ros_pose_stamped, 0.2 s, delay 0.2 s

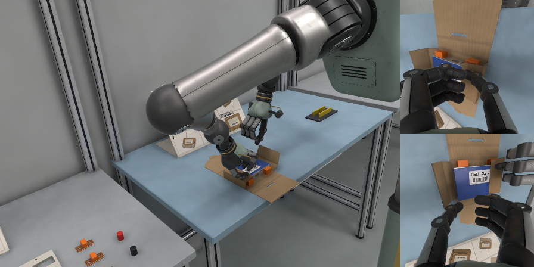R 430 48 108, 0 33 -94, -1 94 33, 21, tips 0 -17 151, 23 21 130, 0 21 130, -23 21 130. L 365 174 46, 0 -50 -87, -1 87 -50, 0, tips 0 0 145, 23 -11 108, 0 -12 109, -23 -11 108. Base. Camera -286 848 649, 72 -55 -42, -64 -77 -9
right_pose: {position: {x: 0.4304, y: 0.0481, z: 0.1082}, orientation: {x: 0.004, y: -0.986, z: -0.169, w: 0.001}}
right_gripper: {position: 0.0206}
right_thumb: {thumb_x: 0.0000, thumb_y: -0.0170, thumb_z: 0.1510}
right_index: {index_x: 0.0230, index_y: 0.0210, index_z: 0.1302}
right_middle: {middle_x: 0.0000, middle_y: 0.0212, middle_z: 0.1303}
right_ring: {ring_x: -0.0230, ring_y: 0.0207, ring_z: 0.1299}
left_pose: {position: {x: 0.3651, y: 0.1744, z: 0.0465}, orientation: {x: -0.004, y: 0.966, z: -0.259, w: 0.001}}
left_gripper: {position: 0.0000}
left_thumb: {thumb_x: 0.0000, thumb_y: 0.0002, thumb_z: 0.1452}
left_index: {index_x: 0.0230, index_y: -0.0108, index_z: 0.1080}
left_middle: {middle_x: 0.0000, middle_y: -0.0115, middle_z: 0.1086}
left_ring: {ring_x: -0.0230, ring_y: -0.0112, ring_z: 0.1080}
base: {forward: 0.0000, left: 0.0000, turn_left: 0.000}

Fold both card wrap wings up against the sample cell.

right_pose: {position: {x: 0.4304, y: 0.0481, z: 0.1081}, orientation: {x: 0.004, y: -0.986, z: -0.169, w: 0.001}}
right_gripper: {position: 0.1261}
right_thumb: {thumb_x: 0.0000, thumb_y: -0.0751, thumb_z: 0.1446}
right_index: {index_x: 0.0230, index_y: 0.0717, index_z: 0.1470}
right_middle: {middle_x: 0.0000, middle_y: 0.0718, middle_z: 0.1472}
right_ring: {ring_x: -0.0230, ring_y: 0.0716, ring_z: 0.1470}
left_pose: {position: {x: 0.3651, y: 0.1743, z: 0.0461}, orientation: {x: -0.004, y: 0.966, z: -0.259, w: 0.001}}
left_thumb: {thumb_x: 0.0000, thumb_y: 0.0024, thumb_z: 0.1465}
left_index: {index_x: 0.0230, index_y: -0.0109, index_z: 0.1079}
left_middle: {middle_x: 0.0000, middle_y: -0.0122, middle_z: 0.1084}
left_ring: {ring_x: -0.0230, ring_y: -0.0112, ring_z: 0.1078}
base: {forward: 0.0000, left: -0.0002, turn_left: 0.000}
